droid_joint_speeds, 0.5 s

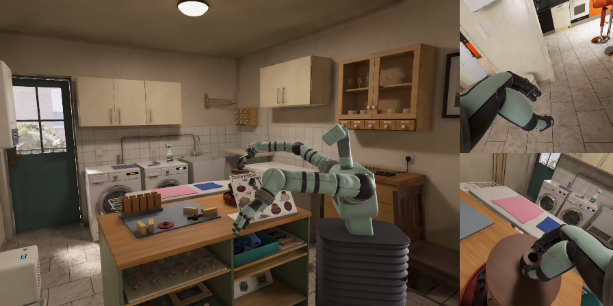R joints 114 74 -112 53 128 -53 57, 686 -476 1114, 25 32 -91, 80 -60 1, 26, tips 12 20 105, 17 58 105, 3 58 105. L joints 87 110 -77 82 99 -70 97, 502 643 1113, 38 -14 -92, -35 -93 -1, 40, tips 13 -13 104, 18 -66 106, 4 -65 105. Torso joints 221. Base. Camera 358 1497 1474, 20 -97 -12, -98 -20 -1

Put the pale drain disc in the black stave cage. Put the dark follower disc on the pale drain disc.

[-0.20, 0.00, -0.14, 0.20, -0.16, 0.46, 0.03, 0.87, 0.000, 0.000, 0.000, 0.000, 0.000, 0.000, 0.000, 0.000, 0.000, 0.00, 0.00, 0.00, 0.00, 0.00, -0.01, 0.00, 0.50, 0.000, 0.000, 0.000, 0.000, 0.000, 0.000, 0.000, 0.000, 0.000, -0.002, 0.000, 0.000, 0.000]
